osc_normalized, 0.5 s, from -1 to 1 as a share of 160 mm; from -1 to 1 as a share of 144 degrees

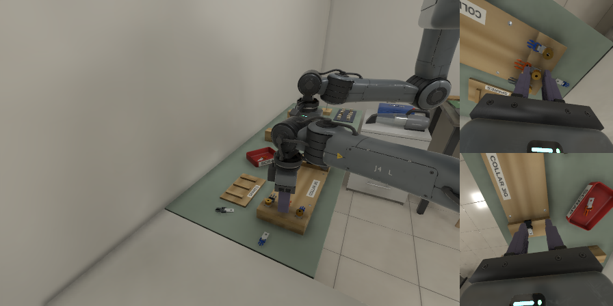R 312 -131 924, 0 0 -100, 100 1 0, 36. L 281 137 860, 0 -1 -100, -27 96 -1, 27. Base. Camera 139 614 1279, 48 -74 -47, -85 -53 -4

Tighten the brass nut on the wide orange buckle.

[0.000, 0.000, 0.000, 0.000, 0.000, 0.000, 0.22, 0.000, 0.004, 0.000, 0.000, 0.003, 0.418, 0.43, 0.000, 0.000, 0.000]
